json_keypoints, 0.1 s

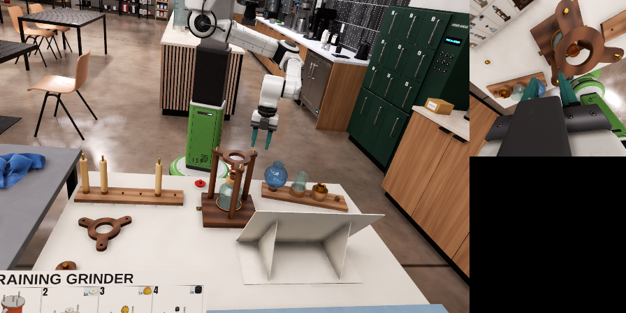R 589 318 317, 0 0 -100, -6 -100 0, 42. Base. Camera 1677 271 818, -88 -3 -47, -11 98 15
{"arm": {"points": [588.8, 317.5, 436.9, 590.8, 348.7, 317.0, 587.0, 286.9, 316.8]}, "base": [0.0, 0.0, 0.000]}

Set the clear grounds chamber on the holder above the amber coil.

{"arm": {"points": [554.2, 359.4, 437.5, 544.9, 409.5, 317.5, 562.6, 309.2, 317.5]}, "base": [0.0, -0.1, 0.000]}
